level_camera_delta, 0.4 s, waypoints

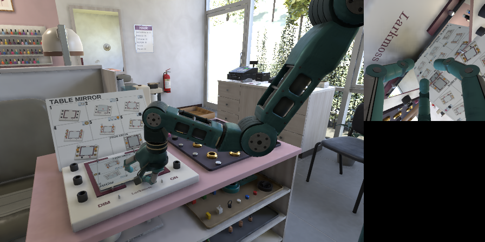R -149 364 609, -50 71 50, -50 -71 50, 37, tips 0 -28 153, 23 13 153, -22 13 153. Base. Camera 427, -1 30 95, 100 2 0

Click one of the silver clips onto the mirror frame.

R509486487500500500499t500502500i500500500m500500500 B500500500
